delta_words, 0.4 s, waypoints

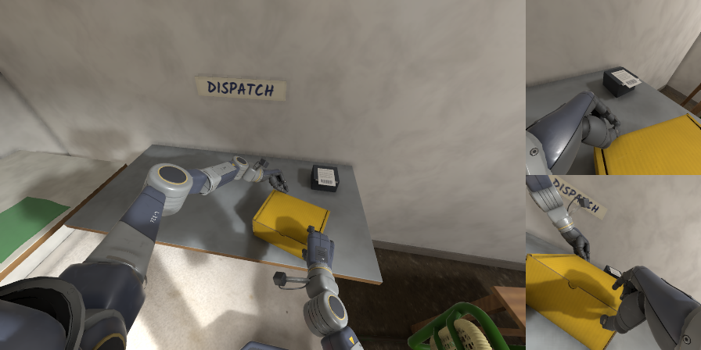R 144 576 314, 0 79 61, 27 -58 77, 35, tips 15 12 124, 15 81 125, 7 44 74, -10 40 66, -21 39 60. L 95 587 551, 60 72 -36, -51 0 -86, 0, tips 15 -40 122, 19 -50 125, 6 -44 68, -10 -41 61, -22 -40 55. Base. Head 10 42. Camera 687, 0 67 74, 100 0 0

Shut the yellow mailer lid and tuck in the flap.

R right 3 away 6 open 1t500501501i500500500m500500500r500500500l501500499 L left 1 down 2 near 2 tipaway 0t499498500i500498500m500501500r500500501l500500500 B500500500
